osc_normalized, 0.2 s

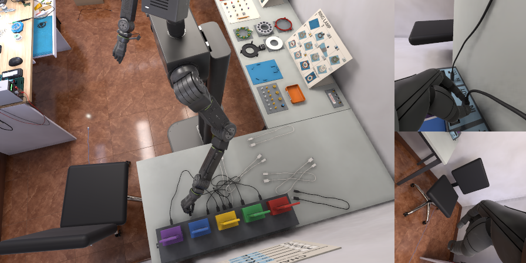R 336 -340 1039, 39 -18 -90, 42 91 0, 15, tips 13 20 105, 13 59 105, 6 37 62, -8 34 55, -18 33 50. L 218 584 824, 6 71 -70, -100 8 0, 4, tips 13 -26 104, 14 -48 105, 6 -37 55, -8 -35 49, -18 -34 44. Base. Camera 187 657 2103, -11 -36 -93, -95 32 -1

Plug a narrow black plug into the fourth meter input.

[-0.001, 0.002, 0.001, 0.000, 0.000, 0.000, 0.62, 0.000, 0.000, 0.000, 0.000, 0.000, 0.000, 0.000, 0.000, 0.000, 0.000, 0.000, 0.000, 0.000, 0.000, 0.000, 0.022, 0.028, -0.014, 0.013, 0.024, 0.014, 1.00, 0.000, 0.000, 0.000, 0.000, 0.000, 0.000, 0.000, 0.000, 0.000, 0.000, 0.000, 0.000, 0.000, 0.000, 0.000, 0.000, 0.000, 0.000]
